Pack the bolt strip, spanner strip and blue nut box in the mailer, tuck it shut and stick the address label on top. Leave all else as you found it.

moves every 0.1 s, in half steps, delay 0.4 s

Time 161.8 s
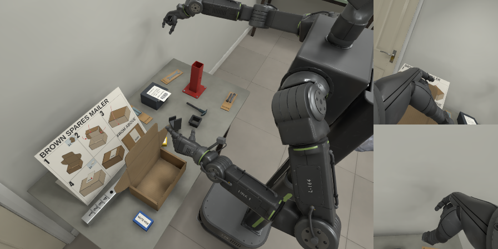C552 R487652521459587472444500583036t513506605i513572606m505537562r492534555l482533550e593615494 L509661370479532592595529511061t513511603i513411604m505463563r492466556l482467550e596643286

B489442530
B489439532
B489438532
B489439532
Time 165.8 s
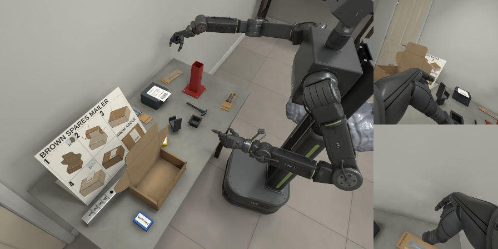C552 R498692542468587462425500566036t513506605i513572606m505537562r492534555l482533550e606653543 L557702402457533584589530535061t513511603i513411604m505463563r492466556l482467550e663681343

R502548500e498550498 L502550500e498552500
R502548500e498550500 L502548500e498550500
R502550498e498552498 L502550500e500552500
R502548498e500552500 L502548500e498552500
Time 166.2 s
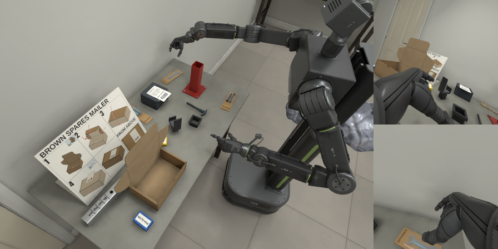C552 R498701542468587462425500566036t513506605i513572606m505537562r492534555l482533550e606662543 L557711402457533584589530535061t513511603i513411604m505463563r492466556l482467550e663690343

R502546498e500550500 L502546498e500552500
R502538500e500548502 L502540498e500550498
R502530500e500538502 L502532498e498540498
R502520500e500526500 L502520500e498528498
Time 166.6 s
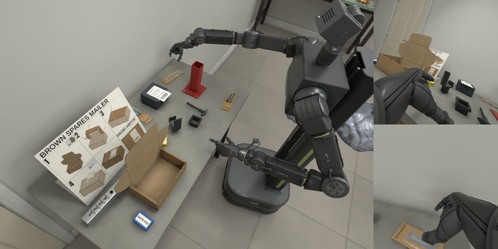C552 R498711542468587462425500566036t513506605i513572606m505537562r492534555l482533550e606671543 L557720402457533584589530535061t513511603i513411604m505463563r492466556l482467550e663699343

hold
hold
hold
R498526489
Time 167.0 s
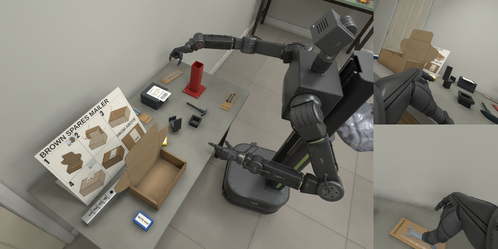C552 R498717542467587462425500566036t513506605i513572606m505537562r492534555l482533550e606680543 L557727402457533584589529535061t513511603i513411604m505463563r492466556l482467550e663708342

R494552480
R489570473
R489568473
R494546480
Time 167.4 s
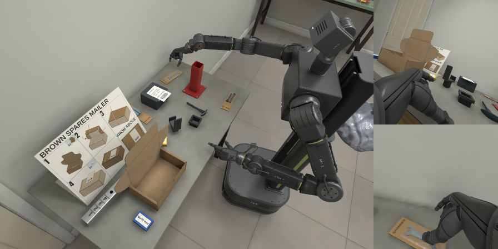C552 R498718542467587462425500566036t513506605i513572606m505537562r492534555l482533550e606681543 L557727402457533584589530535061t513511603i513411604m505463563r492466556l482467550e663709342

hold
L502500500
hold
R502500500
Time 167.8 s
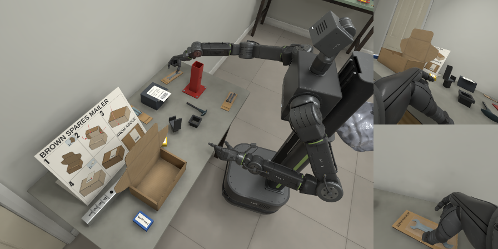C552 R496730538468587462424500565036t513506605i513572606m505537562r492534555l482533550e604686539 L557728402457533584589529535061t513511603i513411604m505463563r492466556l482467550e663709342

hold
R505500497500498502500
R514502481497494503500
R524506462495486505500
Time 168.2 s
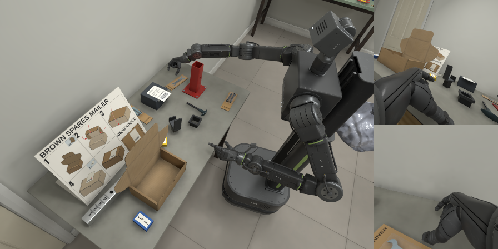C552 R496731537468587462425500566036t513506605i513572606m505537562r492534555l482533550e603687537 L557728402457533584589530535061t513511603i513411604m505463563r492466556l482467550e663709342

R531508449493482505500
R533508450493480505500
R524504464
hold
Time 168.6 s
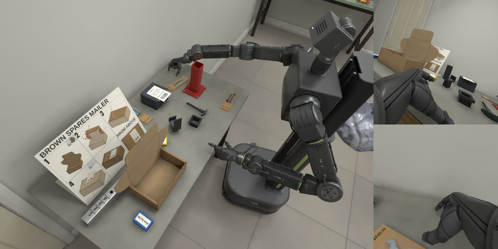C552 R497732535467586461423500564036t513506605i513572606m505537562r492534555l482533550e604688538 L557728402457533584589529535061t513511603i513411604m505463563r492466556l482467550e663709342

hold
hold
hold
hold
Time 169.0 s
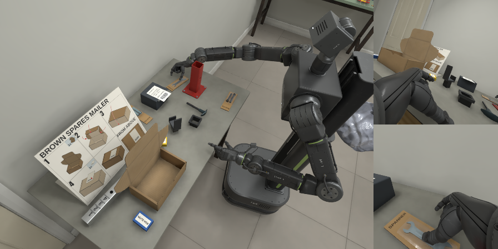C552 R502733527469584455417500556036t513506605i513572606m505537562r492534555l482533550e610691542 L557728402457533584589530535061t513511603i513411604m505463563r492466556l482467550e663709342

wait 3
R503500495t500494500i500507500
R504502491t500488500i500512500
R504506491t500484498i500516498
R503506495i500510498
R502506498
R502506500
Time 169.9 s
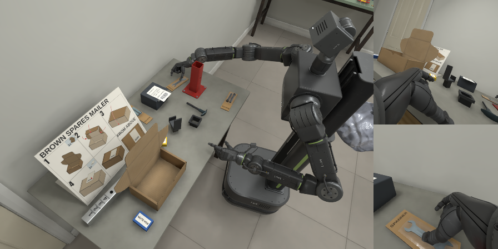C552 R502733527470584455417500556037t513505605i513573606m505537562r492534555l482533550e610691542 L557728402457533584589529535061t513511603i513411604m505463563r492466556l482467550e663709342

R502508500t500499500
R502510500
R502510498
R502510498
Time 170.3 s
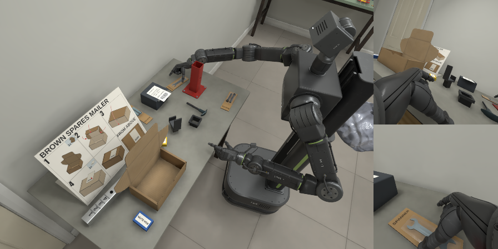C552 R502735526470584455417500556060t513490603i513588604m505537562r492534555l482533550e610692542 L557728402457533584589529535061t513511603i513411604m505463563r492466556l482467550e663709342

R502510498
R502508500
hold
hold
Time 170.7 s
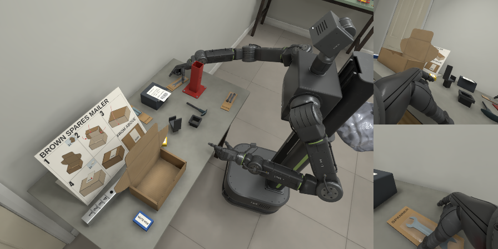C552 R502736526470584455417500556061t513489603i513589604m505537562r492534555l482533550e610693541 L557728402457533584589529535061t513511603i513411604m505463563r492466556l482467550e663709342

hold
Rt500506501i500495501
Rt500511501i500489501
Rt500514501i500489501
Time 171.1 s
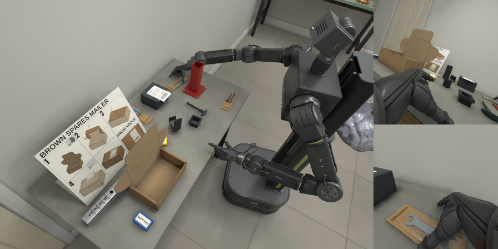C552 R502738526470584455417500556061t513489603i513589604m505537562r492534555l482533550e610693541 L557728402457533584589529535061t513511603i513411604m505463563r492466556l482467550e663709342

Rt499511501i500491501
Rt499507501i500494501m500500499
Rm500500498r500500499l500500499
Rt500508500i500493500r500500498
Rt500507500l500500498
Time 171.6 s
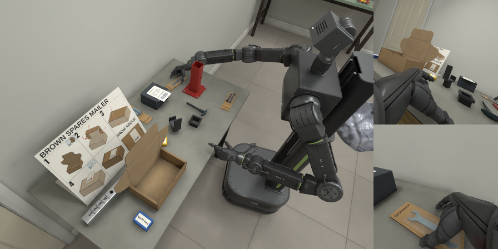C552 R502738526470584455417500556044t513500604i513578605m505537562r492534555l482533550e610693541 L557728402457533584589529535061t513511603i513411604m505463563r492466556l482467550e663709342

Rm500500499
Rt500506499i500495499
Rt499497499i499504499m500500502r500500502l500500501
Ri499505499
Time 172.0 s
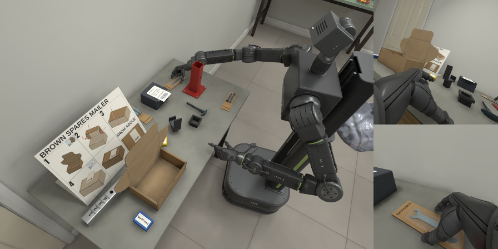C552 R502738526470584455417500556034t513506605i513570606m505537561r492534554l482533549e610693541 L557728402457533584589530535061t513511603i513411604m505463563r492466556l482467550e663709342

Rt499495500i500506500
Rt499498500i500502500l501500501
hold
Rt500501500i500499500
R502500498
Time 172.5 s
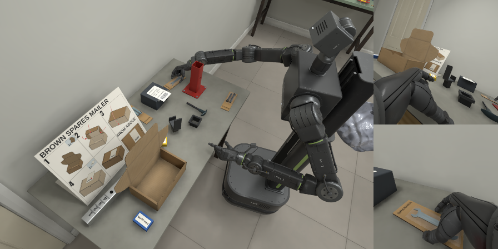C552 R502738526470584455417500556033t513507604i512571605m505537562r492534555l482533549e610693541 L557728402457533584589529535061t513511603i513411604m505463563r492466556l482467550e663709342

hold
R502502500
R500502500
hold
R500502498
Rt500501500
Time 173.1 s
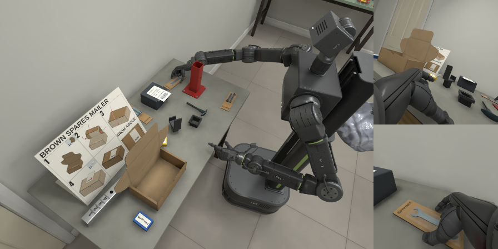C552 R502738526470584455417500556036t512506604i512573605m505537562r492534556l482533550e610693540 L557728402457533584589529535061t513511603i513411604m505463563r492466556l482467550e663709342

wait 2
R502500498t500506500i500495500
R502498498
Ri500495500
R502496500t499500500i500498500
Rt500508500i501492500m500500499r500500499
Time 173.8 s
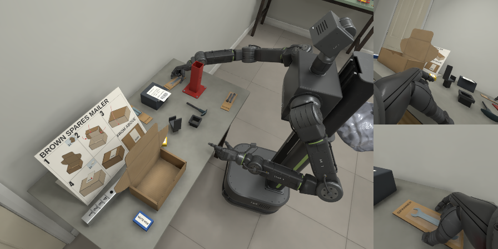C552 R502738526470584455417500556036t513506604i512573605m505537562r492534556l482533550e610693540 L557728402457533584589530535061t513511603i513411604m505463563r492466556l482467550e663709342

Rm500500498r500500498l500500499
Rt500509500
Rt500508499i500492499m500500498l500500498
R500500500t499509499i500491499r500501498
Rt499509498i500490498m500500498l500501499
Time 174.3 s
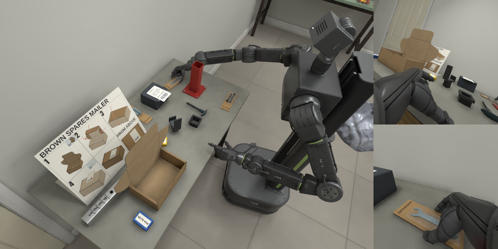C552 R502738526470584455417500556031t513509604i513569605m505537562r492534555l482533550e610693540 L557728402457533584589529535061t513511603i513411604m505463563r492466556l482467550e663709342

Rt500511498i501489498l500501499
Rt500512498i501488498r500500499
Rt500514498i501487498m500500499l500500499
R502498498t500515497i501486497r500500499 L502498502t500497501i500503501
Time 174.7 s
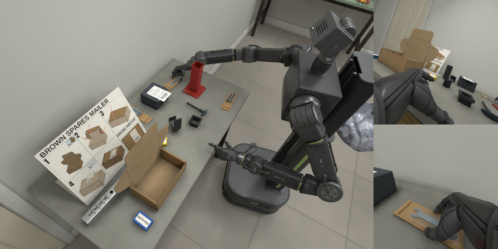C552 R502738526469584455417500556023t514515604i513564605m505537560r492534553l482533548e610693541 L557728402457533584589530535061t513511603i513411604m505463563r492466556l482467550e663709342

R502490500t500516497i501485497m500500499 L502498519501506504500t500492501i500508501
R500476502t501517496i502483496m500500499r500500499l500500499e498484508 L502496539503514507500t500495502i500506502
R497454505t501519496i502482496m500500498r500501498l500501498 L502494566504524511500t500477503i500522503m500500498r500500498l500500499
R496436509t501516497i502485497m500500497r500500498 L502490584503532513500t500496500i500504500m500500499r500501500l500501500
R497420516r500500498l500501498 L501486598503538515500t500488501i500512501r500500499l500500499
R496416518m500500498r500500498 L502480607503542513500t501475498i502524497m500500498r500500498l501500498
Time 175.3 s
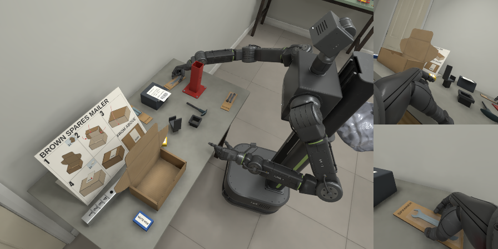C552 R502737526470584455417500556023t513515604i513563605m505537558r492534551l482534547e610693541 L557728403457532584589530534056t513508604i513415605m505463563r492466556l482467550e662710342

R497440512m500501498l500501498 L501476611502544511500t500505499i500494499m500500501r500500501l501500500
R499470506 L501470611501544506500t500494499i500505499m500500499r500499500
L501466611498544502500t500511498i499487498m500500502r500500502
R502496500r499501499 L501466609493544496500t500509498i500491498l500500501
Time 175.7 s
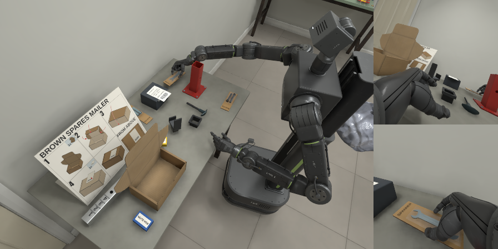C552 R501728528469584455417500556023t512515604i513563605m505537555r492535549l482535545e609688543 L557726417470528591591536519038t513495606i513427607m505463561r492467555l482467550e652713340

L502470607488542491500t500512499i500487499
L504474605480540490500
L510482604472534488500
L515492599465528490500t500502500
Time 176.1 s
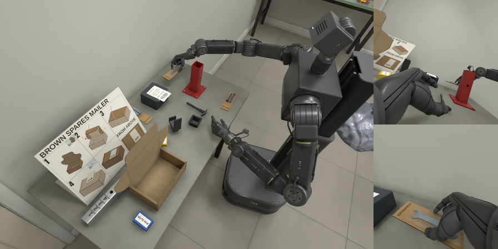C552 R501720529470584455417500556023t512515604i514563605m505538553r492535548l482535543e609685544 L558721438494525597591541495026t513488606i513434606m505463561r492466555l482467549e629716338

L527500594461520492500
L539504586456514495500
L555504579454508496500e427496584
L566502572454504496500e441506596
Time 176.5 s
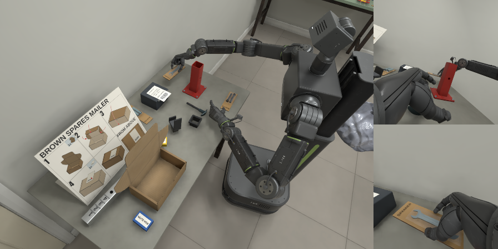C552 R501720529470584455417500556023t512515604i514563605m505538553r491536547l481536543e609685544 L559717458519534592589533469044t513499604i513421605m505463562r492466556l482467550e600711342

L576496564454498496500e454516607
L582496555456494497500e467520616
L579510550464494498500e484526611
L568532545472494498500e500528596
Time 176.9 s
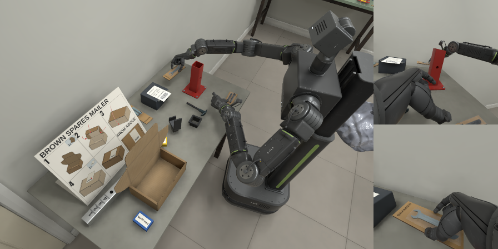C552 R501720529470584455417500556023t512515604i514563605m505538553r491536547l481536543e609685544 L565719474529555578587519454046t513500604i513421605m505463563r492466556l482467550e582708355

L548554541482496498500
L532564533
L516548520
hold
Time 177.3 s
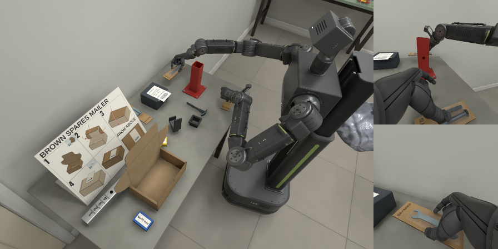C552 R501720529470584455417500556023t512515604i514563605m505538553r491536547l481536543e609685544 L579720484530572562588505453046t513500604i513421605m505463563r492466556l482467550e576712374

hold
hold
hold
hold
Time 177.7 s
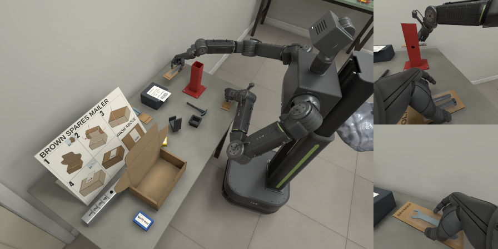C552 R501720529470584455417500556023t512515604i514563605m505538553r491536547l481536543e609685545 L585730491529577557589500454046t513500604i513421605m505463563r492466556l482467550e579717383

hold
R503498497 L503498497
hold
hold
L500498498
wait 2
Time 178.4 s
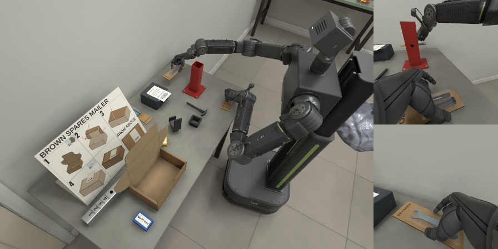C552 R501720529470584455417500556023t512515604i514563605m505538553r491536547l481536543e609685545 L585730491529577557589500454046t513500604i513421605m505463563r492466556l482467550e580717383

L500514500
L500528502
L500536502
L500532500
L500520498
hold
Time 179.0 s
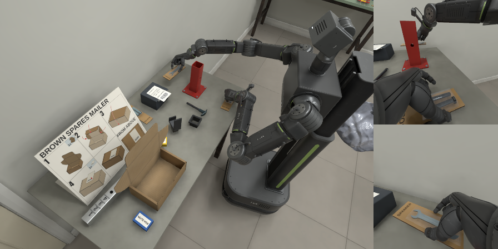C552 R501720529470584455417500556023t512515604i514563605m505538553r491536547l481536543e609685545 L585732491529577557589500454046t513500604i513421605m505463563r492466556l482467550e580717383

R500498498 L502510498
hold
hold
L502508500494498501500r501499500
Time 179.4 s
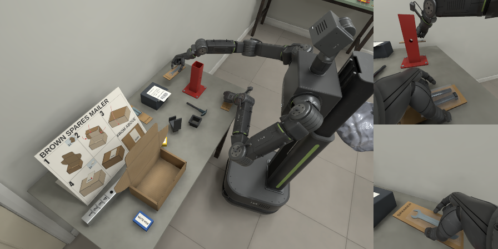C552 R501720529470584455417500556023t512515604i514563605m505538553r491536547l481536543e609685545 L585736491529577557589501454046t513500604i513421605m505463563r491467555l482467550e582719382

L502508500487498503500e490494518
L504506501482498506500
L504504501482500506500
L504502501489500504500
Lr500500501
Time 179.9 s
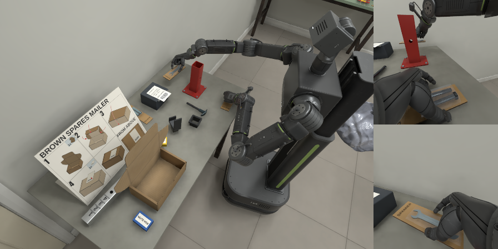C552 R501720529470584455417500556023t512515604i514563605m505538553r491536547l481536543e609685544 L585736491528578556589501454046t513500604i513421605m505463563r491467555l482467550e582719383

L502500498
hold
hold
Lt500497500i500503500
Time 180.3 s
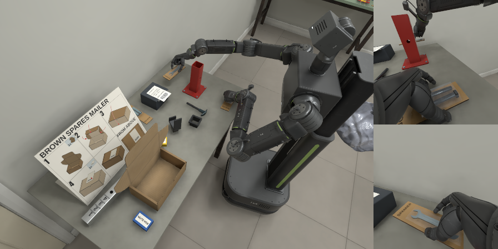C552 R501720529470584455417500556023t512515604i514563605m505538553r491536547l481536543e609685544 L585737492524585547589500455046t513501604i513421605m505463563r492466555l482467550e579717388

Lt500495500i500505500
hold
Lt500496500i500505500
Lt500496500i500505500
Lt500496500i500505500
Lt500496500i500505500
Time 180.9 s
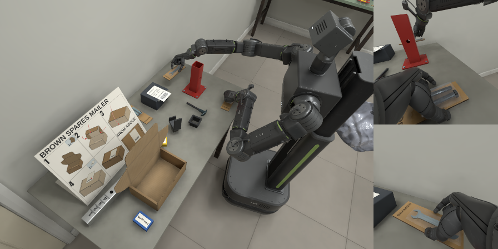C552 R501720529470584455417500556023t512515604i514563605m505538553r491536547l481536543e609685544 L585737492524585547589500455041t513497604i513425605m505463563r492466556l482467550e579717388

Lt500497500i500505500
Lt500496500i500505500
Lt500496500i499505500
Lt500496500i499505500
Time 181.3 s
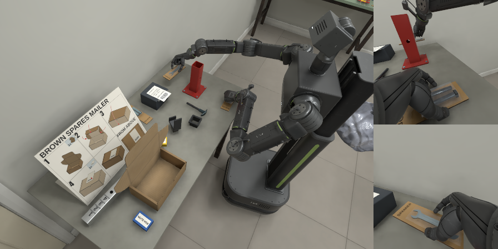C552 R501720529470584455417500556023t512515604i514563605m505538553r491536547l481536543e609685544 L585737492524585547589500455033t513493604i513430605m505463563r492466556l482467550e579717388

Lt500496500i499500500
Lt500499500i500501500
Lt500491499i501510498m500500499r500500499l500500499
Lt501482497i503520496m500500497r500500497l500500498
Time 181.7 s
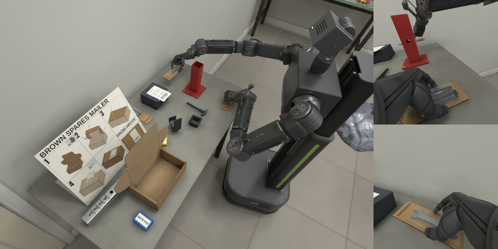C552 R501720529470584455417500556023t512515604i514563605m505538553r491536547l481536543e609685544 L585737492524585547589500455026t513489604i513436605m505463563r492466556l482467550e579717388

Lt501476495i503525493
Li503523493m500500497l501500498
Lt502474494i503524493m500500497r500500498l501500498
Li503524493r500500498
Lm500500497r500500498l500500498
Lr500500498l500500498
hold
Lm500500498r500500498l500500498
R502492498e496490499 L502494498e498492502
R502478498e496478499 L502482498m500500498r500500498l500499499e498480502
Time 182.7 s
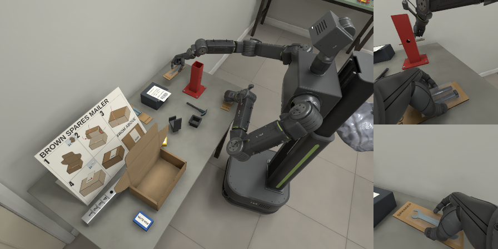C552 R501720529470584455417500556023t512515604i514563605m505538553r491536547l481536543e609685545 L585737492524585547589500455023t513486605i513438605m505463557r492466552l483467546e579717388

R502462498e497464497 L502464498t501479495i502521494m500499498r499499498l500499499e498464502
R503448497e497454497 L502448498t501486497i501514497e498454502
R503440497e497448497 L502440498t501489498i501511498l500499499e497448503
R500440498e497446497 L500440498t501486497i502514497r500499499e497448503
R500444498e497448497 L500444498t501484497i502515497e498448502
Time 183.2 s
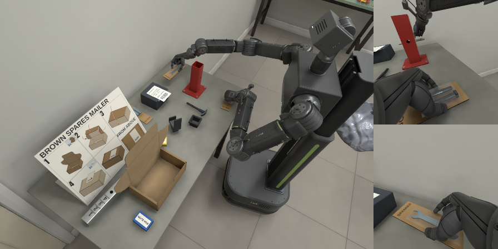C552 R501719529470584455417500556023t512515604i514563605m505538553r491536547l481536543e609684545 L585736492524585547589500455023t513486605i513438605m505463554r492466549l482467544e579716388

R502448498e497450497 L500448498t501483497i502516496r500499499l500499500e500450502
R502450498e497452497 L500450498t501482497i502517496e500450502
R502450498e497452497 L502450498t501481496i502518495e500450502
R503450497e497452497 L502450498t502478495i503521494e500450502
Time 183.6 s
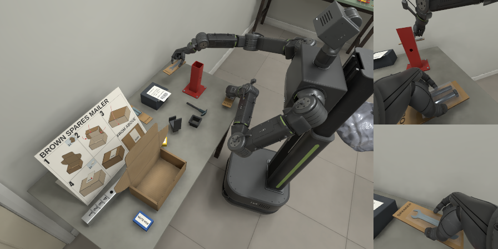C552 R501709529470584455417500556023t512515604i514563605m505538553r491536547l481536543e609675545 L585726492524585547589500455024t513487604i512438605m505462553r491465548l482466543e579708388

R503450497e497452497 L502450498t501477495i503522494e500450500
R502450498e497452497 L500450498t502476494i504523493e500450500
R502450498e497452497 L500450498t502475494e500450500
R502450498e497452497 L500450498i503524493e500450500
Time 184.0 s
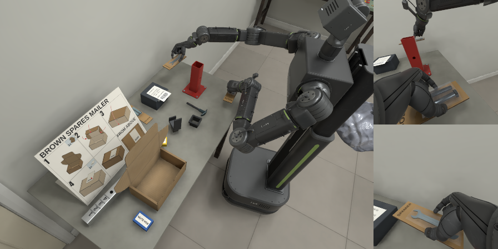C552 R501700529470584455417500556023t512515604i514563605m505538553r491536547l481536543e609666545 L585717492524585547589500455024t513487604i512438605m505462553r491464547l482465543e579699388

R503454497e497452495 L500454498e500450500
R503464497e497456495 L502464498e503454497
R501478496 L503478497e502470498
hold
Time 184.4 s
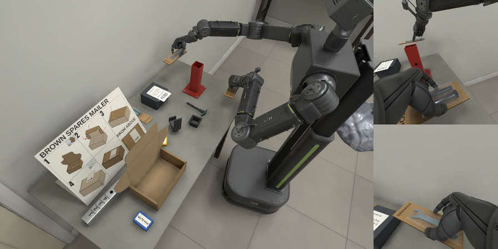C552 R501691529470584455417500556023t512515604i514563605m505538553r491536547l481536543e609657545 L585708492524585547589500455024t513487604i514438605m505462553r491464547l482465543e579690388

hold
L500498498
hold
hold
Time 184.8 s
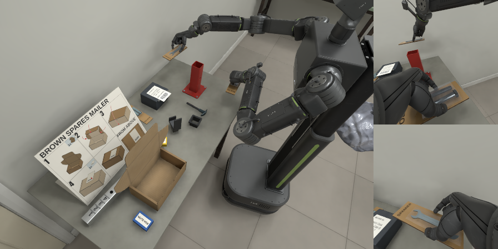C552 R501685529470584455417500556023t512515604i514563605m505538553r491536547l481536543e609649545 L585701492524585547589500455024t513487604i512438605m505462553r491464547l482465543e579682388

R511492488500498500500 L487494483
R519490478500496498500 L473490465500498500500
R525488469498494498500 L455486443500496500500
R528488465498494498500 L443484431500494500500
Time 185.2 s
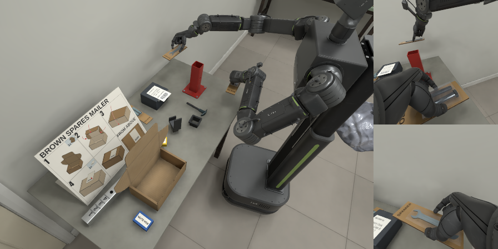C552 R501685529470584455417500556023t512515604i514563605m505538553r491536547l481536543e609649545 L585701492524585547589500455024t513487604i512438605m505462553r491464547l482465543e579682388

R534484456498492498500t502518496i501483496 L432482418500494500500e482460414
R540484447499490496500t502516497i501485497 L425482412500492500500e483450406
R546484440499488496500t502520495i502481495 L421480409500492500500e488444403
R548486437497488495500t502523494i502478494 L422480407500492502500e495444407
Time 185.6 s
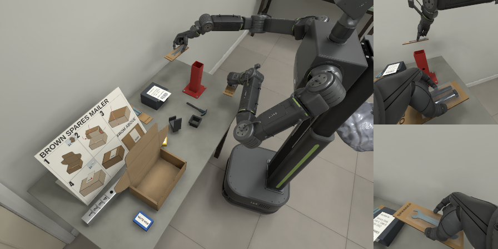C552 R504683525471584454416501554023t512515604i514563605m505538553r491536547l481536543e611649546 L579700485523585548590500456024t513487604i512438605m505462553r491464547l482465543e578680382

R551488435497488495500t502527492i502474492 L424480408500494502500e501442410
R550490437497488495500t503530491i503471490 L423480410500494500500e506440415
R550492437497488495500t503533489i504468488 L423480410500492500500e511438421
R548494437497488495500t503535487i504467486 L421480409500492500500
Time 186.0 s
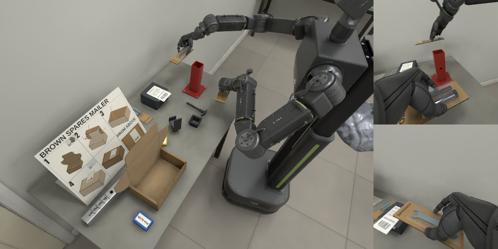C552 R511681516476584452413503549023t513515604i514563606m505538553r491536547l481536543e614650549 L566697469521585549592500460024t513487604i512438605m505462553r491464547l482465543e576672365

R550500437497488493500i501467486 L421480409500492500500
R550502437497488493500 L424480408498492500500
R550506437497488493500 L424480408500492502500
R548508439497488495500 L423480410500492502500
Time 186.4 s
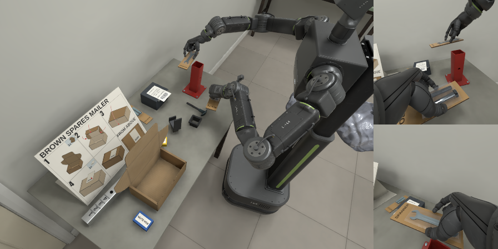C552 R520679505481584449410506543022t511515605i517563606m505538553r491536547l481536543e617650551 L552694453519585550593500464024t513487604i512438605m505462553r491464547l482465543e577662349

R548510439497488495500 L421480409500492502500t501475494
R550512439497488495500t505532489i505470489 L426480415500494500500
R550512439499488496500t504529491i504473491m500500499e497508493 L451486442500496500500
R547514443499490496500t503525493i504477493 L477492473
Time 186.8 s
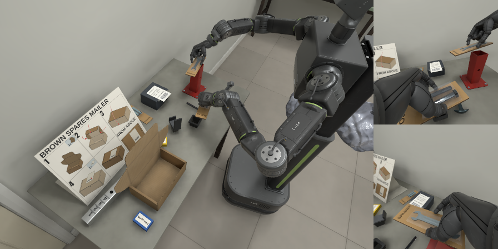C552 R529680494488584447407510536022t510515605i512563605m505538553r491536547l481536543e619652551 L537690436517585550595500469024t513487604i512438605m505462553r491464547l482465543e581651338

R533508462498492498500t503522495i504480495r500501499
R518504483498496498500t502520495i503482495
Rt502516497i502485497
hold
